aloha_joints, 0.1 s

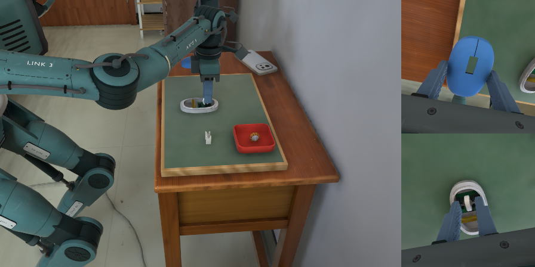R joints 76 -3 -72 54 68 -97 52, 541 37 58, -1 0 -100, 3 -100 0, 22. L joints 87 33 -87 76 -87 97 -134, 524 189 92, -14 0 -99, 4 -100 0, 59. Torso joints 266. Base. Camera 485 -769 570, 4 78 -62, 100 -4 0
[1.523, 0.575, -1.519, 1.334, -1.519, 1.686, -2.342, 0.53, 1.333, -0.057, -1.257, 0.944, 1.187, -1.694, 0.908, 0.20, 0.266, 0.000, 0.000, 0.000]

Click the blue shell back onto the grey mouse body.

[1.523, 0.575, -1.519, 1.334, -1.519, 1.686, -2.342, 0.43, 1.350, -0.053, -1.244, 0.958, 1.196, -1.718, 0.914, 0.50, 0.266, 0.000, 0.000, 0.000]
